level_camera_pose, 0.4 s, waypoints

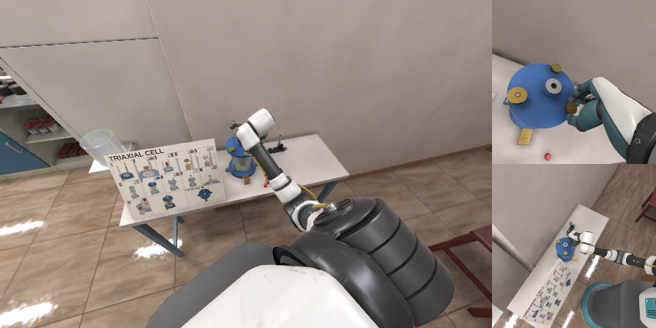R 42 522 553, 0 100 0, 5 1 100, 21, tips 12 28 124, 24 64 125, 6 64 124, -10 40 65, -21 39 58. Base. Head -35 50. Camera 714, 0 77 64, 100 0 0
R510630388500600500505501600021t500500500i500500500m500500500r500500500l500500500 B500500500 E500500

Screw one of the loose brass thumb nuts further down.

R510631389500600499548500587025t500497500i500503499m500502500r500499499
